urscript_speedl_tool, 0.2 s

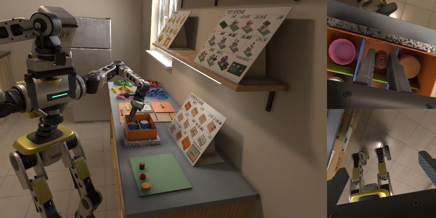R -310 244 638, 0 100 0, -57 0 -82, 110. L -159 569 1250, -33 94 -10, -29 0 96, 21. Base. Camera 697, 3 37 93, 100 -7 0

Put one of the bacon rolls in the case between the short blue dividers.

speedl(in_tool([0.000, 0.000, 0.000, 0.00, 0.00, 0.00]), a=5) # right
rq_move(0) # right
speedl(in_tool([-0.040, 0.000, 0.113, 0.00, 0.00, 0.00]), a=5) # left
rq_move(210) # left
set_base([0.000, 0.000, 0.00])
